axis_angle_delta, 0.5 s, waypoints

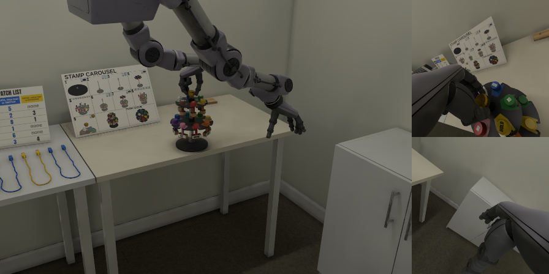R 604 17 991, 0 0 -100, 100 0 0, 96, tips 15 -12 123, 26 105 124, 5 106 125, -16 106 122, -40 102 103. L 449 432 1049, 0 0 -100, 54 -84 0, 25, tips 15 -26 124, 22 -66 125, 5 -66 125, -12 -43 55, -28 -40 51. Base. Camera -342 -1100 1608, 45 80 -41, 87 -49 1

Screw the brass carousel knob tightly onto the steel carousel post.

left position: 0.0 0.0 0.0; rotation: -0.01 -0.01 -1.00 60.1; gripper: 1.1; thumb: 0.1 -1.0 -0.3; index: -0.1 0.6 -0.1; middle: 0.0 0.5 -0.2; ring: 0.0 0.0 0.0; little: 0.0 0.0 0.0
base: 0.0 0.0 0.0
